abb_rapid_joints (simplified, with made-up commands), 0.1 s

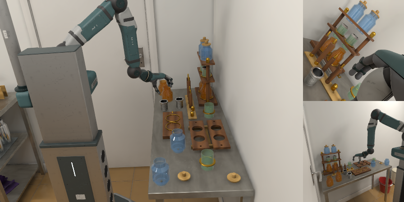R joints 60 49 130 -57 2, 325 -429 193, 19 -30 -93, 45 -82 35, 61, tips 15 8 124, 24 82 125, 6 86 125. Torso joints 781. Base. Camera -1188 -505 847, 90 9 -43, 6 -99 -9
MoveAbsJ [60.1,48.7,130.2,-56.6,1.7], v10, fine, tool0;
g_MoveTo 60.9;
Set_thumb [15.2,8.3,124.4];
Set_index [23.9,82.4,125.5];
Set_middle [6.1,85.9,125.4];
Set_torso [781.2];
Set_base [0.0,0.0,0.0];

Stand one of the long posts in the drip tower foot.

MoveAbsJ [57.6,47.9,118.4,-38.3,1.4], v800, fine, tool0;
g_MoveTo 40.6;
Set_thumb [15.2,19.8,124.4];
Set_index [23.9,74.8,125.4];
Set_middle [6.1,74.0,125.4];
Set_base [-0.2,0.0,0.0];
